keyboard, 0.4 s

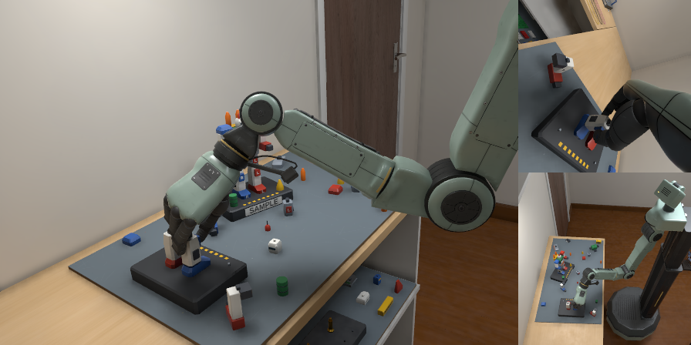R -156 377 659, -37 88 31, -62 1 -78, 17, tips 20 30 149, 20 78 150, 8 54 76, -13 52 67. Base. Camera 476, -3 36 93, 100 8 0

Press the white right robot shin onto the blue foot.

> f7 x15 thumb 1 3 -1 index 0 -2 -1
